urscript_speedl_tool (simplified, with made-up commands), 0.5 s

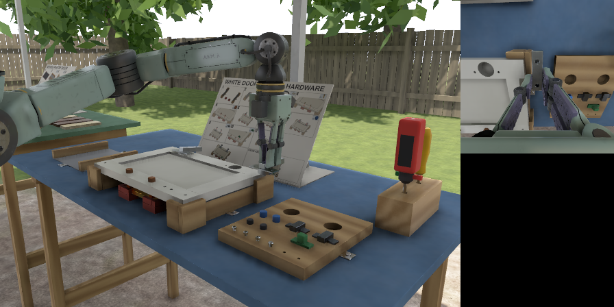R 89 245 886, -1 100 -1, 71 0 -71, 17. Base. Camera 360, 0 26 97, 100 0 0

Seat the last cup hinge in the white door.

speedl(in_tool([0.028, -0.194, -0.028, 0.00, 0.02, 0.00]), a=5)
rq_move(237)
set_base([0.000, 0.000, 0.000])
